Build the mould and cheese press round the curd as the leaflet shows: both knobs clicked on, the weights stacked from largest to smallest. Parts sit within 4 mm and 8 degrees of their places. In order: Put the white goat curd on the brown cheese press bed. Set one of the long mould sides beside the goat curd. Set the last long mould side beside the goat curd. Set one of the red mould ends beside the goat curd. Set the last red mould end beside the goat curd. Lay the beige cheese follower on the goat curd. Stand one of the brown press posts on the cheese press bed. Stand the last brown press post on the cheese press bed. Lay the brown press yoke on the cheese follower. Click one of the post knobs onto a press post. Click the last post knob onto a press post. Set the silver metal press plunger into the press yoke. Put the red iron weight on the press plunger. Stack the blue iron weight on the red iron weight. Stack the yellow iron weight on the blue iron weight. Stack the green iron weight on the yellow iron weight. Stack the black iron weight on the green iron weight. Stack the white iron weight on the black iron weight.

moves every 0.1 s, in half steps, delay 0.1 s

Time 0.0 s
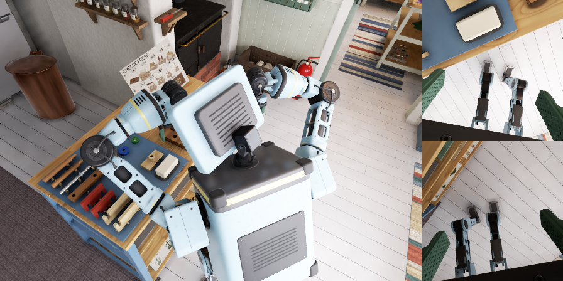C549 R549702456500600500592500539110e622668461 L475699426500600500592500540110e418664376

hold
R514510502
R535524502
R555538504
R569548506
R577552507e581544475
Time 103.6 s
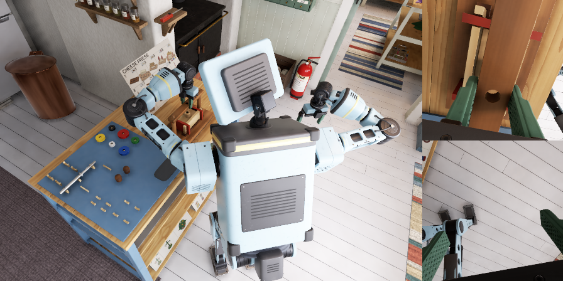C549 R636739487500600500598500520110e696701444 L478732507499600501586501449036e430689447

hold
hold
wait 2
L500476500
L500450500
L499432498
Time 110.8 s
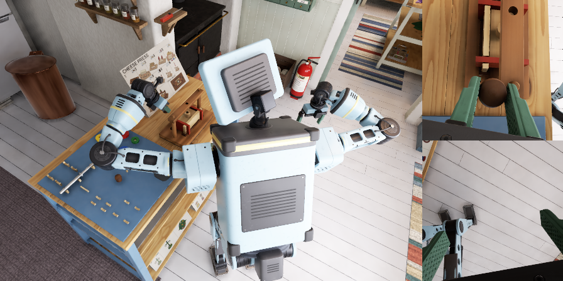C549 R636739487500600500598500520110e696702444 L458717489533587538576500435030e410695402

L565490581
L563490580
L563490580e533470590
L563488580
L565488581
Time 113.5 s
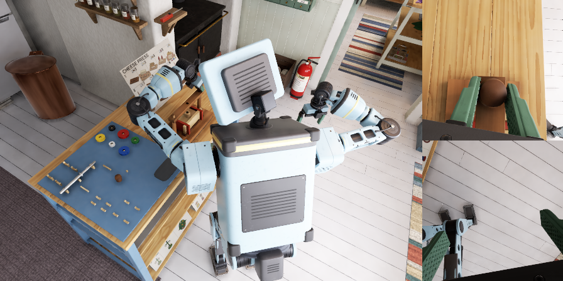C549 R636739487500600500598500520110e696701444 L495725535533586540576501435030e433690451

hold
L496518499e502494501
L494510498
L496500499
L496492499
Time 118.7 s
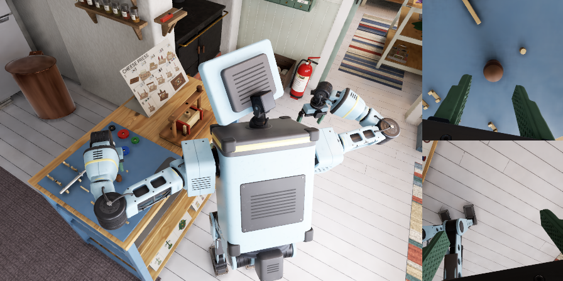C549 R636739487500600500598500520110e696702444 L402753416501600500597499525050e428698342

L502514501
hold
hold
hold
L500526500e498510499
L501552498500498500500
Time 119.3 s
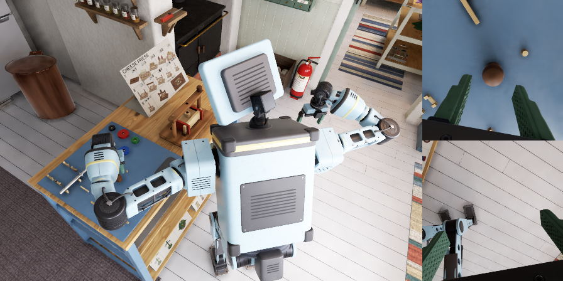C549 R636739487500600500598500520110e696701444 L402755416500600500597500525050e428699342

L500558500
L502548501
L502530501
L500514500
hold
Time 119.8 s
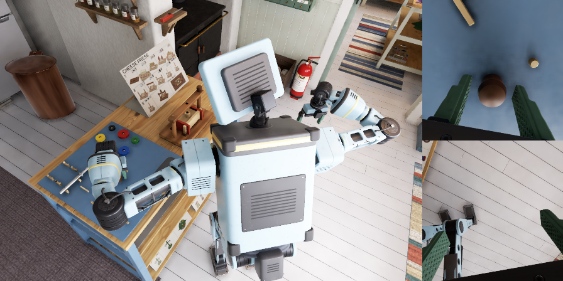C549 R636739487500600500598500520110e697701444 L402767416500600500597500525050e427699343

hold
L500500500500500500471
hold
hold
hold
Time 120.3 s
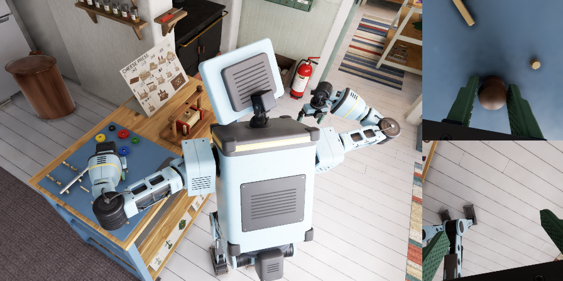C549 R636739487500600500598500520110e697701444 L402767416500600500597500526030e427699343

hold
hold
L500494500
L500476500
L502452501e503504497
L508430507
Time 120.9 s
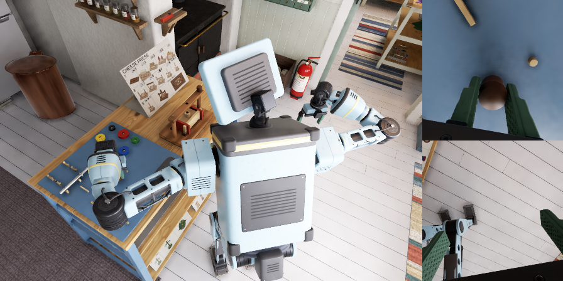C549 R636739487500600500598500520110e697701444 L402762416500600500597500525029e428699342

L516416517
L529416534
L544424549e474500538
L557440561e465504554
L563454567e460508563
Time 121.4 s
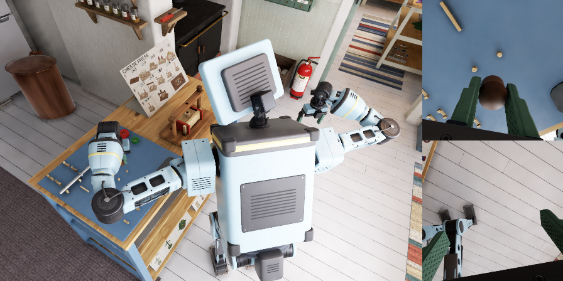C549 R636739487500600500598500520110e696702444 L412741426500600500597500526029e423699350

L566464572e459506573
L569470575
L569470575
L568468573500502500500
L568468573
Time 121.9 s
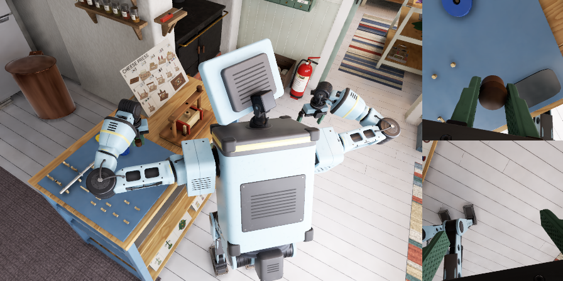C549 R636739487500600500598500520110e696701444 L430732446500600500597500525029e412700374

L568468573
L569470575
L569470575
L568470573e509492616
Re499500502 L564470570e518474600
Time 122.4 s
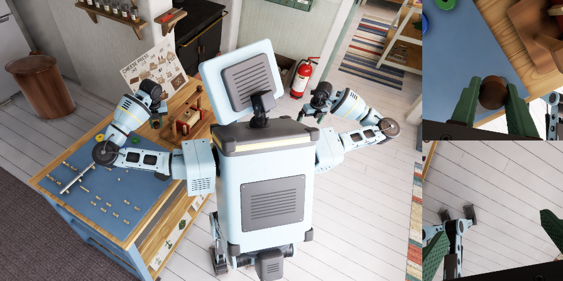C549 R636739487500600500598500520110e696702444 L449723466500600499597500525029e411701408

Re499500502 L558472562e521464582
L551476553e522460563
L541486544e519464546
L529496534e515474532
L517508520e507486512
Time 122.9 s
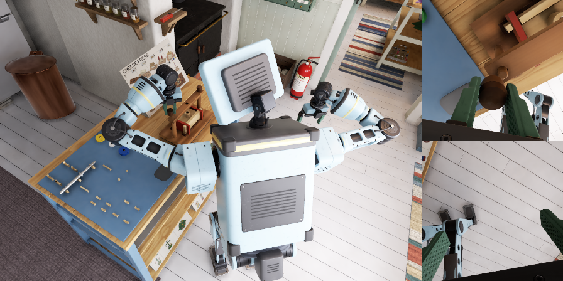C549 R636739487500600500598500520110e696702444 L462718480500600499597500525029e416691424

L508516509e502492501
Le499500498
L500504500
hold
L500500500500502500500
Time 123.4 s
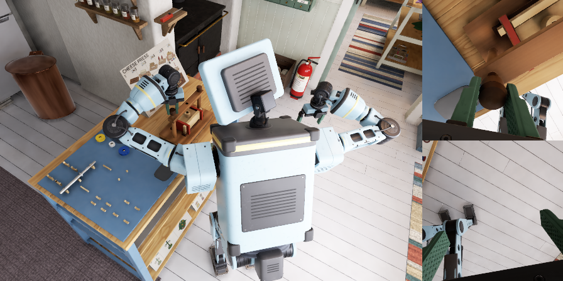C549 R636739487500600500598500520110e696701444 L463720481500600500597500525029e416691424

hold
hold
L500510500
L500522500
L500528500
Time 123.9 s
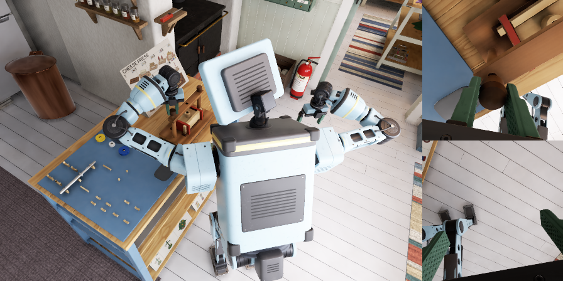C549 R636739487500600500598500520110e696701444 L463722481500600500597500524029e416692424

L500526500
L500524500
L500520500
L500524500
L498528501
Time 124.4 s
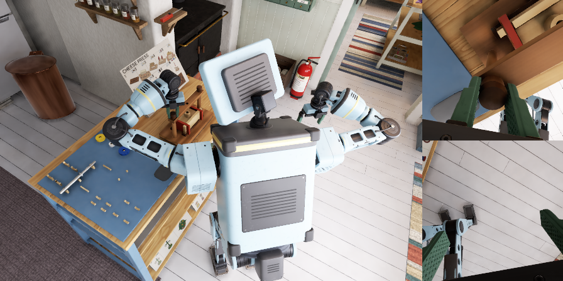C549 R636739487500600500598500520110e696701444 L463726481500600501597500524030e415694423

L496528499
L498522499
L498510499
L498498499
L498490499
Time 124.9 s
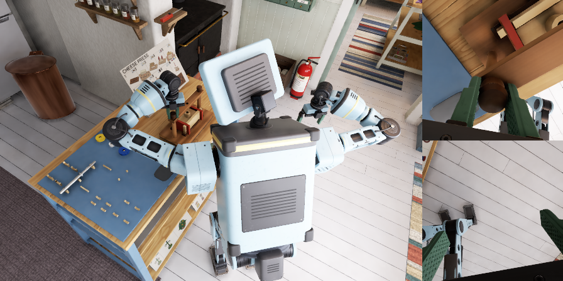C549 R636739487500600500598500520110e696702444 L463727481500600500597500524029e415694423

L500482500
L500486500
hold
hold
hold
L501506498
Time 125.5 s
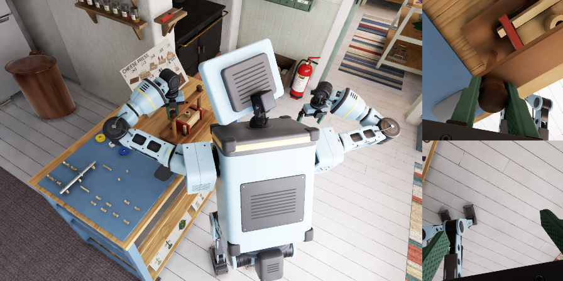C549 R636739487500600500598500520110e696701444 L463725481500600500597500524029e416693424

L501512498500500500514
L500510500
hold
hold
hold
hold
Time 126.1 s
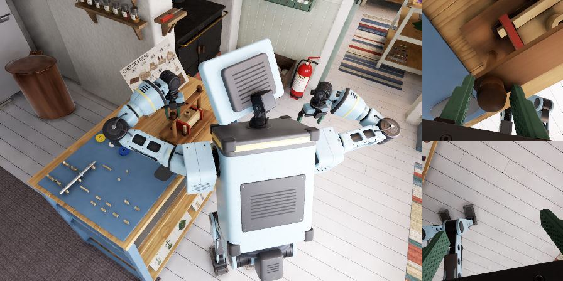C549 R636739487500600500598500520110e696701444 L463727481500600500597500524043e415694424

L500474500
L498450499e505476504
L498440499e506468502
L495440496e507462498
L481456488e499474483
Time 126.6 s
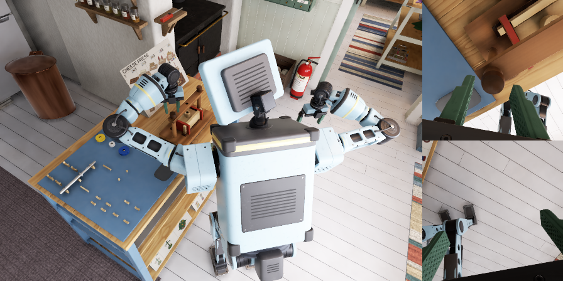C549 R636739487500600500598500520110e696702444 L462715481500600500597500524043e417687424

L462478480e489494467
L448502472
L437520466
L428532461498502501500
L419534456498502501497
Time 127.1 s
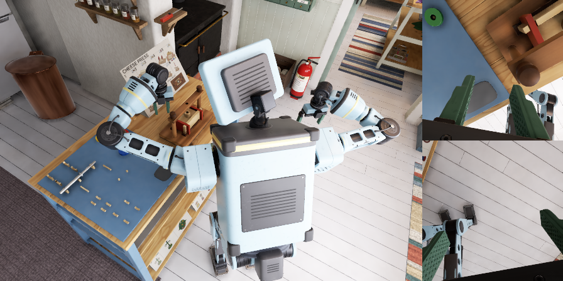C549 R636739487500600500598500520110e696702444 L448716473500600499597500523043e412691411

L416536453
L416536453
L416536453498502501500
L414536453493506502500
L415536451489510503500
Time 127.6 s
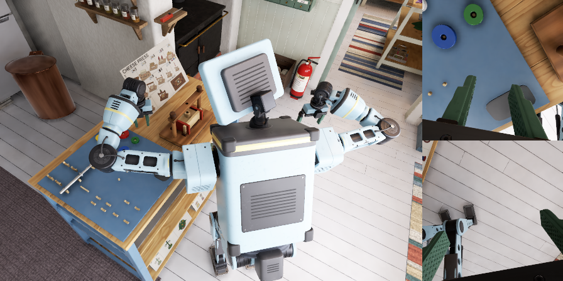C549 R636739487500600500598500520110e696702444 L424726460499600497598501521040e410699391

L422534455487510502500
L452520473491506501500
L484506491
hold
L502498501
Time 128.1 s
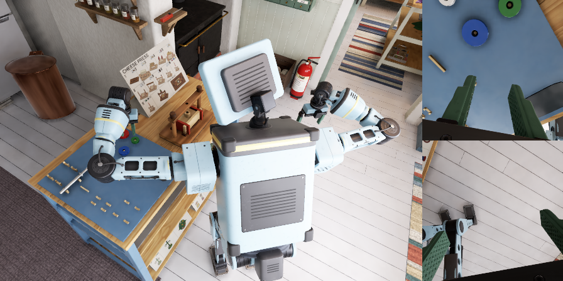C549 R636739487500600500598500520110e696702444 L413730454498600490599503516040e410701386

L500498500
hold
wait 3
L498500499500502500500
L493502496499502502500
L488504492498502501500
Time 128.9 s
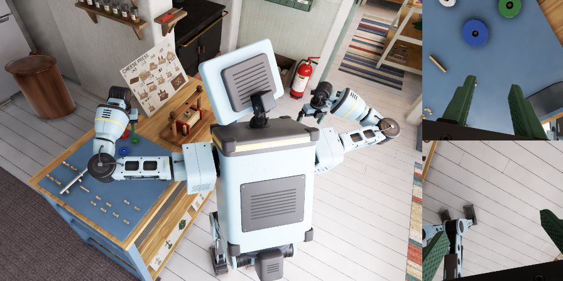C549 R636739487500600500598500520110e696702444 L413730453497599490599504515040e410701385

L488506492496504501500
L488506492
L488506492498504501500
L488506492496504501500
L487504494496504501500
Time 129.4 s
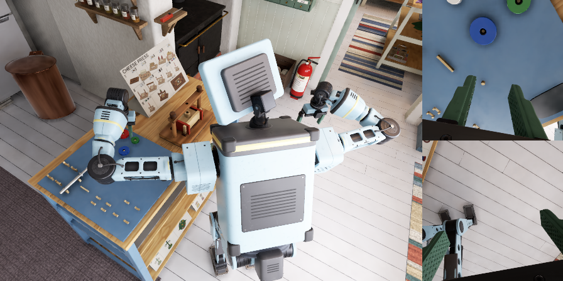C549 R636739487500600500598500520110e696702444 L409732451496599487599505511040e410702384

L487504494496504501500e501500498
L487502494e501500496
Re499498502 L487502494496502501500e502488494
Re500502500 L488504492496504501500e501486496
L488504492496504501500e501496496
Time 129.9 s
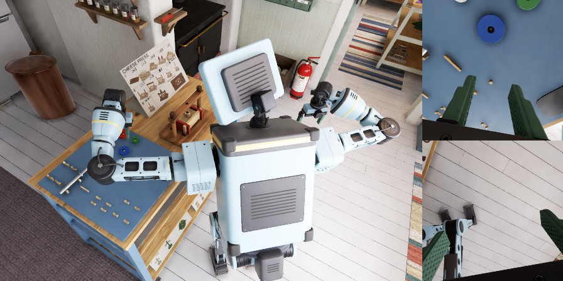C549 R636739487500600500598500520110e697701444 L406732450496599485599506509040e410701384

L483508488493506502500e501496496
Re500502500 L459516477484514504500e502478494
L438522464476522503497e504468495
L418530454467530505500e502466499
L403530447460536507500e503460505
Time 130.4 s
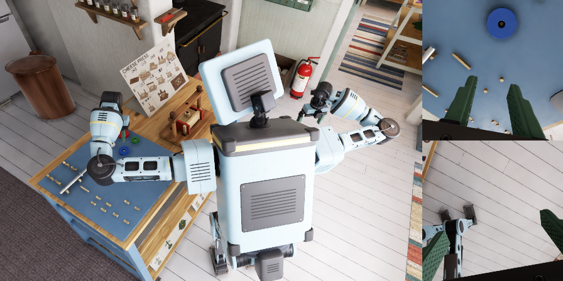C549 R636739487500600500598500520110e696702444 L400736445494597477600506502037e411699382

L396534443456542507500e503454511
L394534443454544507500e504446514
L397530446454544507500e507432519
L408530451458540506500e510424528
L422526460465532506500e511436533
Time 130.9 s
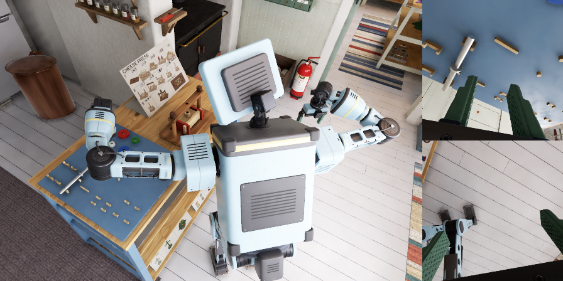C549 R636739487500600500598500520110e696701444 L378744432480585452595506471037e412686386

L437520466474526504500e509454532
L446518471478522504500e507470525
L454516473482518505500
L463516478484514504500
L469518484487512502500
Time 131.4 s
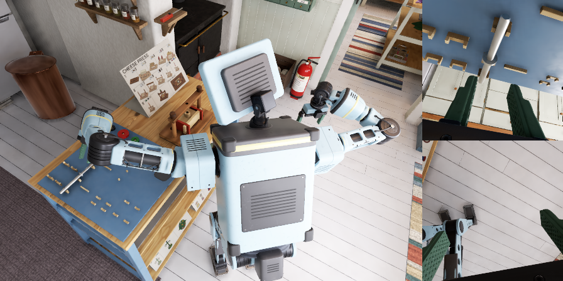C549 R636739487500600500598500520110e696702444 L364749424467573441588501452037e413680392

L480520490
L491520495498504501500
hold
L500504500
hold
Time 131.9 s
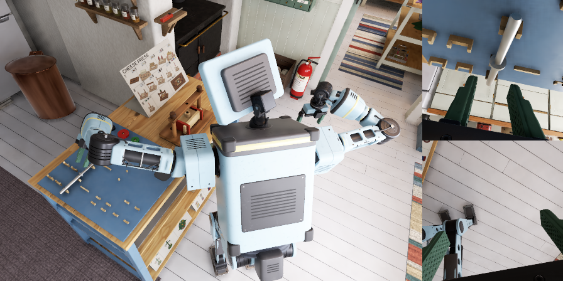C549 R636739487500600500598500520110e696702444 L361752423464571439586500449037e412682393

hold
L502530494500498500500
L501558490502496501500
L500564492
L501552498
L500534500
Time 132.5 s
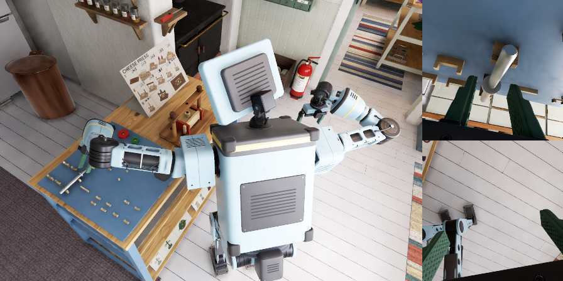C549 R636739487500600500598500520110e696702444 L361765421465571439587500450037e411689394

L500514500
L500504500
hold
hold
L500500500500500500463
hold
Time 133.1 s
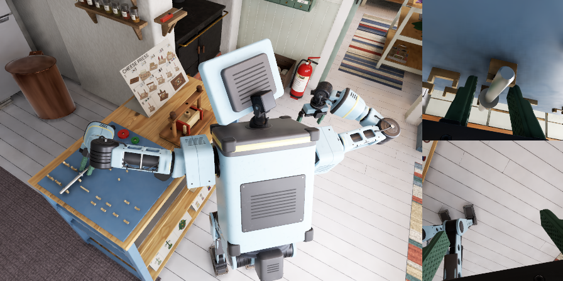C549 R636739487500600500598500520110e696702444 L361767421465571439587501450037e411690394

hold
hold
hold
hold
L500496500
L500476500
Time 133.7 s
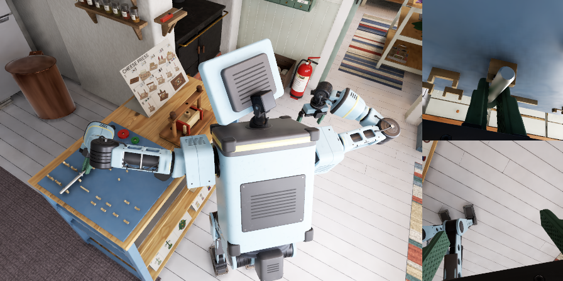C549 R636739487500600500598500520110e696702444 L361767421465571439587501450011e411690394

L501448502
L506422506501500498500
L514406509504502495500
L524400518509504492500e518438481
L534402525512504487500
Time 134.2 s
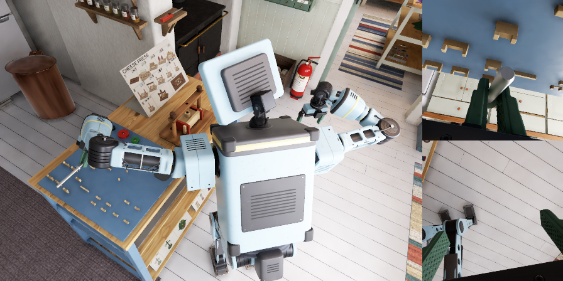C549 R636739487500600500598500520110e696702444 L363749423466574442586500449011e414679389

L548412535516506482500
L558422543520508477500e522448488
L565436547522510475500e521454492
L568448552525510474500e512478489
L568462552525510474500
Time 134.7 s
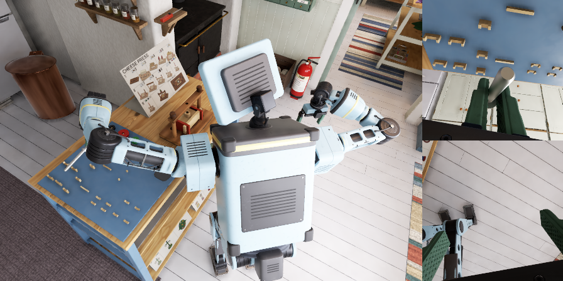C549 R636739487500600500598500520110e696702444 L378728434478589460581494442011e418668385

L568470550525510474500e504490493
L570472553525510474500e509482499
L570472553525508474500e504492499
L572474553525508472500e496508499
L572474553525510472500e494512500
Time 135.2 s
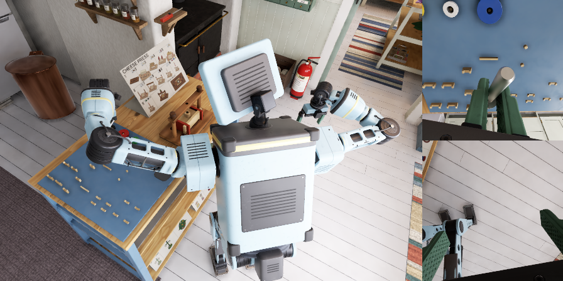C549 R636739487500600500598500520110e696702444 L397719449499599484574490433011e419667384

L573472556525510474500e494512505
L579470557525510474500e496508507
L582466561525510474500
L587464564525508474500
L589464565525508474500
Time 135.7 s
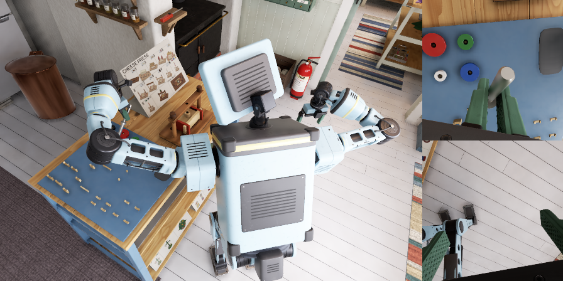C549 R636739487500600500598500520110e696702444 L417710464522597506565490424011e418668386

L589462565524508476500
L589460565521506479500
L591460565518506481500
L591462565516506482500
L587462564516506482500
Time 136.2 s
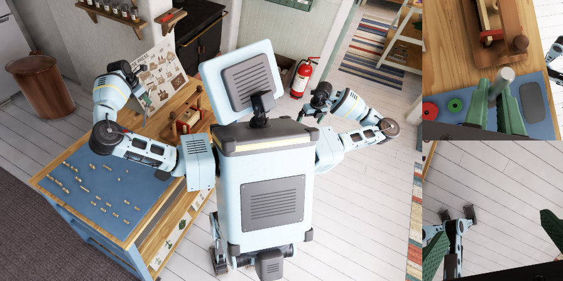C549 R636739487500600500598500520110e696702444 L441699481542588522558493419011e420663395

L587460564515504484500
L587462564515504484500e511488547
L588462562515504484500e504504556
L584464561515504484500e504510556
L573470554512504487500e505510552
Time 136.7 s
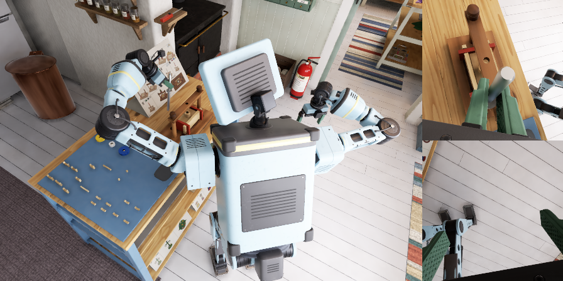C549 R636739487500600500598500520110e696702444 L465689498555578532553497415011e423660408

L561480546510504488500e506508544
L546502535509502490500e498516533
L532522524507500492500e491524522
L517528513504500495500
L505524506
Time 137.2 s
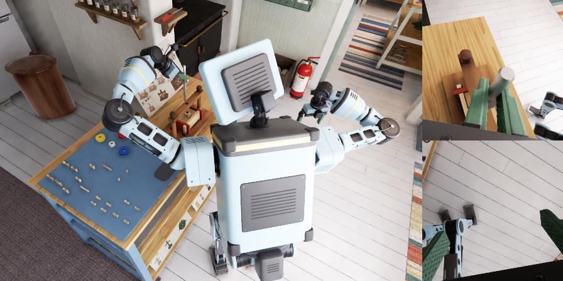C549 R636739487500600500598500520110e696701444 L478689508562570536551500414011e423664416

L500514500
hold
hold
hold
L500508500
L499516502498500499500
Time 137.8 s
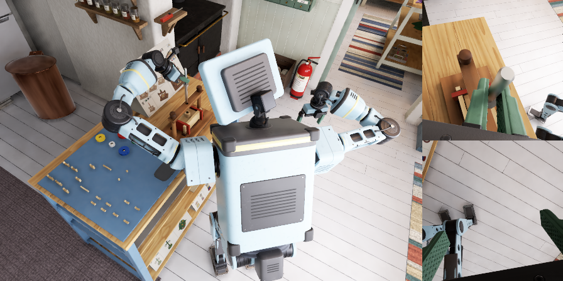C549 R636739487500600500598500520110e696701444 L478691508562570536551500414011e422665416

L499520502
L500516500
hold
hold
L500500500
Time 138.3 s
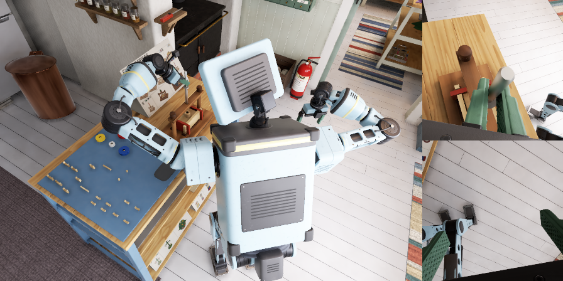C549 R636739487500600500598500520110e696701444 L478695509562570536551499414011e422666416

hold
hold
hold
L500516500
L500534500
L498546499
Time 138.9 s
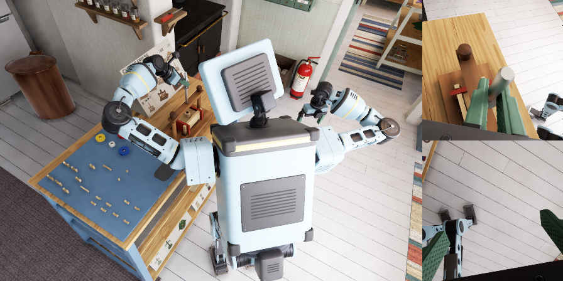C549 R636739487500600500598500520110e696701444 L478699509562570536551499414011e421668416

L499546498
L501540498
L501532498
L501526498
L500524500
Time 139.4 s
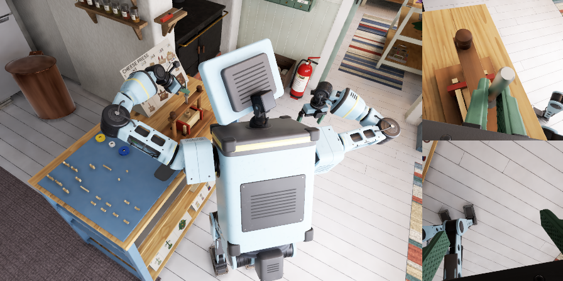C549 R636739487500600500598500520110e696701444 L478710508562570536551499414011e419671416

L500528500
L500528500
L500518500
hold
hold
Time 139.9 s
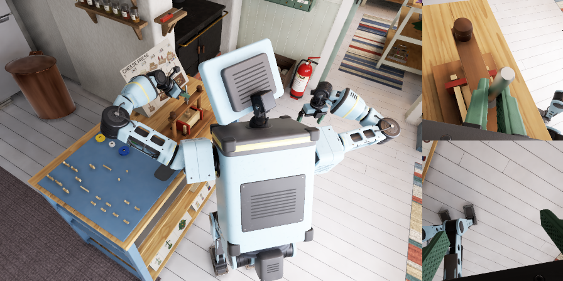C549 R636739487500600500598500520110e696701444 L478715508562570536551499414011e419673417

L500500500500500500514
hold
hold
hold
hold
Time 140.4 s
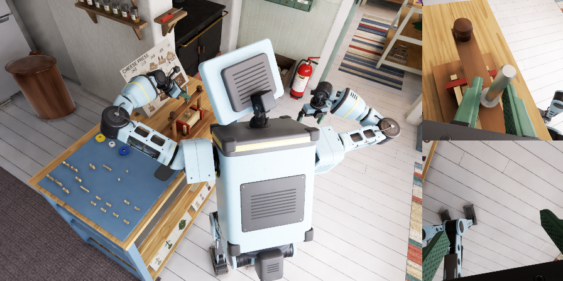C549 R636739487500600500598500520110e696701444 L478715509562570536551499414025e419673417

hold
hold
L484482491
L468462482
L463452478
